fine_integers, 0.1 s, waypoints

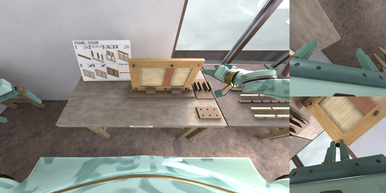R 518 -320 270, 82 26 -50, 0 88 47, 12. L 302 496 263, 0 0 -100, -71 70 -1, 108. Base. Head 0 55. Camera 122 0 612, 57 0 -82, 0 -100 0
51762,-31952,27038,2827,21231,5269,1172,30215,49630,26292,-12063,28974,-77,10796,0,0,0,13,9608

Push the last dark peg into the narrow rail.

52244,-31631,27617,3163,20398,5463,0,30230,49628,26331,-12063,28972,-78,10796,-12,-15,-1,47,9582
